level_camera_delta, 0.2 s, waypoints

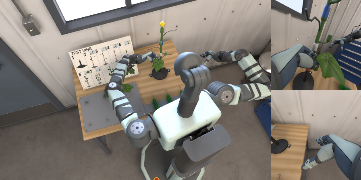R 351 1186 812, -65 76 -9, 13 22 97, 81, tips 13 -10 103, 18 89 104, 3 90 105, -11 90 102. L 66 1163 802, 84 38 -39, -45 7 -89, 0, tips 12 -31 105, 13 -51 105, 5 -37 56, -8 -31 52. Base. Camera 2091, -6 89 46, 100 7 0

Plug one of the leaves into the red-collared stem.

R500500500 L500504499500500500499t501489497i502511496m500500500r500500500 B500500500
